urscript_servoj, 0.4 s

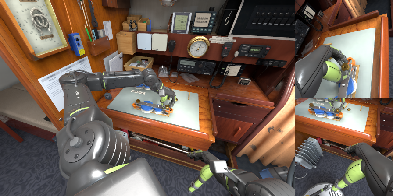R joints 25 -7 -44 120 -146 101 -144, 281 141 64, -42 30 -86, 73 67 -12, 96, tips 15 -12 123, 21 106 124, 4 106 125, -13 107 122, -28 104 102. L joints 112 97 -116 112 83 -50 6, 410 446 72, 0 0 -100, -98 19 0, 17, tips 16 -32 124, 23 -64 125, 5 -64 125, -9 -41 58, -21 -40 53. Torso joints 344. Base. Head 59 38. Camera 64 78 524, 40 67 -62, 86 -51 0
servoj([0.4297, -0.1162, -0.7699, 2.0891, -2.5438, 1.7682, -2.5142]) # right
rq_move(0) # right
set_thumb([0.015, -0.012, 0.123]) # right
set_index([0.021, 0.106, 0.124]) # right
set_middle([0.004, 0.106, 0.125]) # right
set_ring([-0.013, 0.107, 0.122]) # right
set_little([-0.028, 0.104, 0.102]) # right
servoj([1.9570, 1.6926, -2.0283, 1.9497, 1.4404, -0.8783, 0.1035]) # left
rq_move(211) # left
set_thumb([0.016, -0.032, 0.124]) # left
set_index([0.023, -0.064, 0.125]) # left
set_middle([0.005, -0.064, 0.125]) # left
set_ring([-0.009, -0.041, 0.058]) # left
set_little([-0.021, -0.040, 0.053]) # left
set_torso([0.344])
set_base([0.000, 0.000, 0.0000])
set_head([1.0372, 0.6716])

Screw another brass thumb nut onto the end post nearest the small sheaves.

servoj([1.9217, 1.5749, -2.0243, 1.6711, 2.0385, -1.0081, -0.8757]) # left
rq_move(250) # left
set_thumb([0.015, -0.047, 0.119]) # left
set_index([0.022, -0.057, 0.123]) # left
set_middle([0.005, -0.057, 0.122]) # left
set_ring([-0.010, -0.042, 0.057]) # left
set_little([-0.021, -0.041, 0.051]) # left
set_base([0.000, 0.000, -0.0003])
